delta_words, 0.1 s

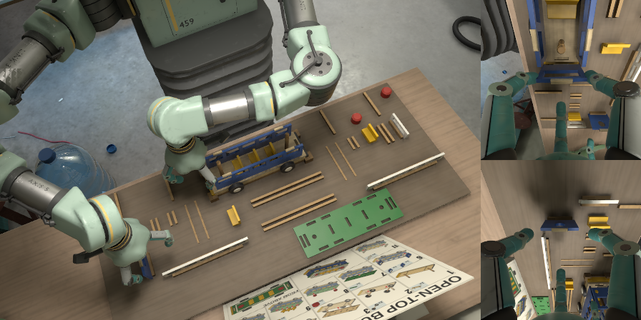R -289 799 174, 1 100 1, 14 -1 99, 95, tips 0 -56 146, 48 28 147, -48 28 146. L -187 797 363, -4 100 -1, 79 2 -61, 71, tips 0 49 147, 39 -25 147, -31 -18 145. Base. Camera 914, -8 89 44, 100 9 0

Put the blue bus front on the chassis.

R right 2 open 1t500500500i500500500m500500500 L right 2 close 13t500496500i497505500m496497501 B500500500
